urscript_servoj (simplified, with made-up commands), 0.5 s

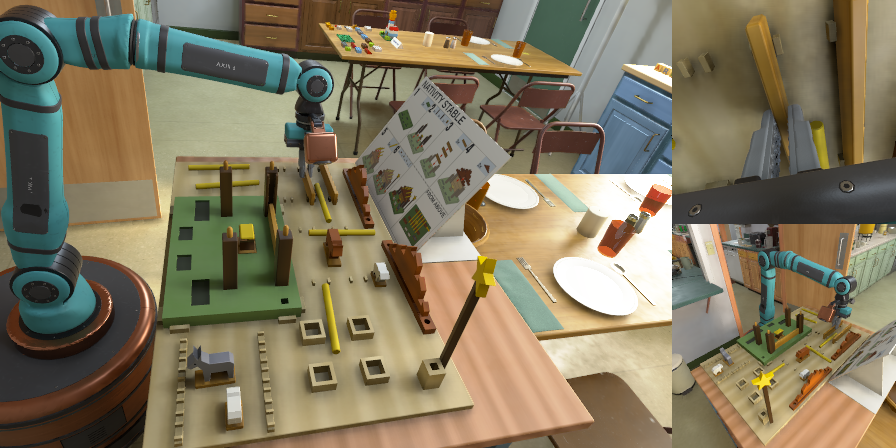R joints -16 6 93 -8 81 92, 699 151 961, 4 -13 -99, 97 26 0, 9. Base. Camera 735 -804 1530, 5 80 -60, 99 4 14
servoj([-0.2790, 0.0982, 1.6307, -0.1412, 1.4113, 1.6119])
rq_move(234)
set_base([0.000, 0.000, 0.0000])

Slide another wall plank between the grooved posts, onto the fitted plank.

servoj([-0.2629, 0.0891, 1.5524, -0.1398, 1.4957, 1.5839])
rq_move(255)
